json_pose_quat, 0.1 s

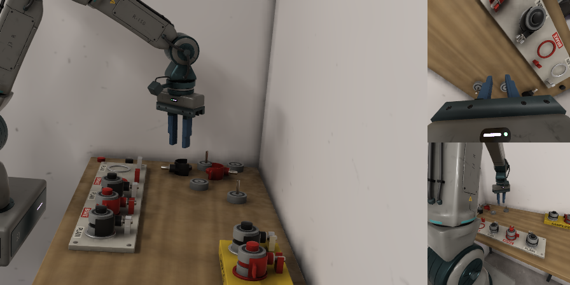R 507 125 155, 5 6 -100, -82 58 -1, 28. Camera 534 -1403 543, 4 97 -24, 100 -2 8
{"arm": {"position": [0.507, 0.125, 0.155], "rotation": [0.035, -0.460, 0.887, 0.015], "gripper": 0.028}}

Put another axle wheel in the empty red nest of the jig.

{"arm": {"position": [0.559, 0.138, 0.139], "rotation": [0.026, -0.461, 0.887, 0.008]}}
